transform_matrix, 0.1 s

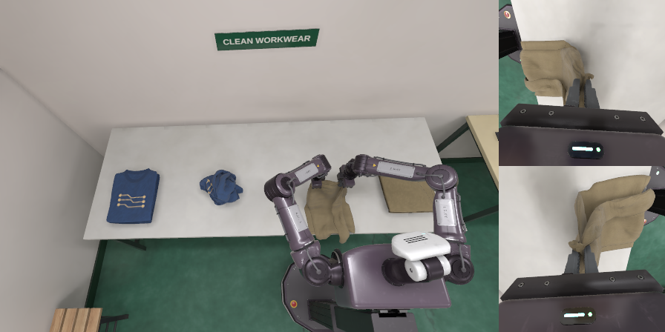R 522 -29 233, 0 9 -100, -100 -1 0, 8. L 523 108 233, 1 -12 -99, 100 0 1, 8. Base. Camera -1 409 1554, 44 3 -90, -1 -100 -4
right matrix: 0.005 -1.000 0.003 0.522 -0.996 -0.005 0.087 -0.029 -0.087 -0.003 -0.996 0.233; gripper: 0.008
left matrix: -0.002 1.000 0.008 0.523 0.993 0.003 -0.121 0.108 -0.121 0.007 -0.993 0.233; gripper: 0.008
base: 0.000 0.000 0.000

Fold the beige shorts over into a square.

right matrix: 0.004 -1.000 -0.001 0.526 -0.996 -0.004 0.086 -0.029 -0.086 0.001 -0.996 0.231; gripper: 0.007
left matrix: 0.000 1.000 0.000 0.526 0.993 0.000 -0.120 0.109 -0.120 0.000 -0.993 0.231; gripper: 0.004
base: 0.026 0.000 -0.002
